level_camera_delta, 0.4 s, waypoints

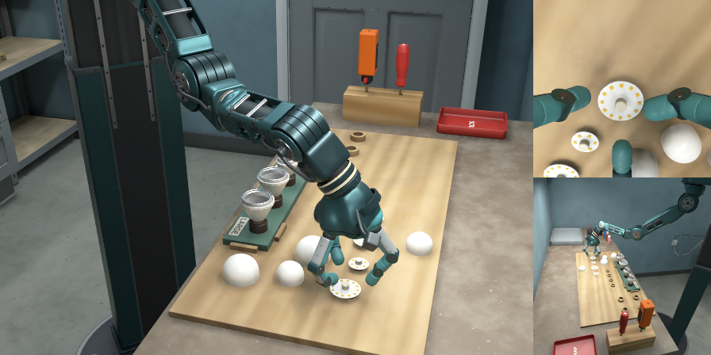R 104 597 795, -1 100 0, -96 -1 28, 49, tips 0 -40 147, 25 14 137, -26 15 137. Base. Camera 642, -1 47 88, 100 3 0

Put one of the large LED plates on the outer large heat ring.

R501504499499500499479t500514489i493496499m509495499 B500500500
